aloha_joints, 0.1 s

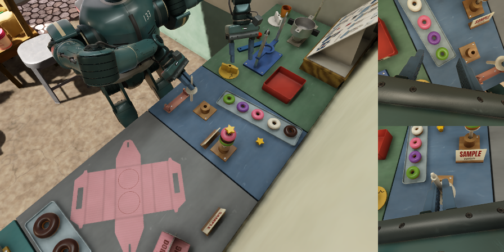R joints 115 -2 -106 129 -129 81 -61, 342 91 974, 71 30 -64, 39 -92 1, 7. L joints 121 84 -99 130 -84 76 22, 400 289 1046, 45 -23 -86, -44 -90 1, 62. Torso joints 347. Base. Camera 778 -269 1627, -40 31 -86, 62 78 0
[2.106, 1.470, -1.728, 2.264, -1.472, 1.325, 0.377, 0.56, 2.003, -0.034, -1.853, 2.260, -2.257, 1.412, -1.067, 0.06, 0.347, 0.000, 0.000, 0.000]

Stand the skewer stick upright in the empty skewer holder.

[2.106, 1.470, -1.728, 2.264, -1.473, 1.325, 0.376, 0.56, 1.991, -0.042, -1.867, 2.186, -2.264, 1.368, -1.112, 0.00, 0.347, 0.000, 0.000, 0.000]
